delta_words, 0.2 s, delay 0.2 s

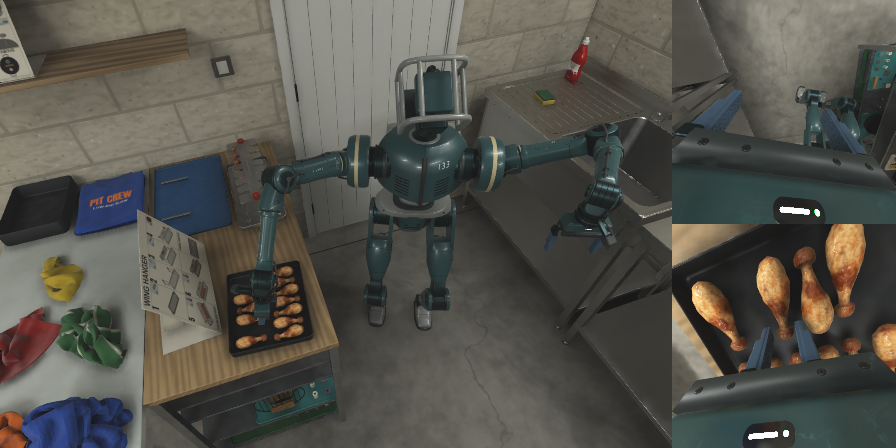R -312 1147 655, -21 98 -2, -11 0 99, 31. L 617 900 703, 0 100 0, -99 0 11, 110. Base. Camera 1998, -4 73 68, 100 6 0

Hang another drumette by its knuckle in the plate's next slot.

R down 7 tipaway 0 B500500500
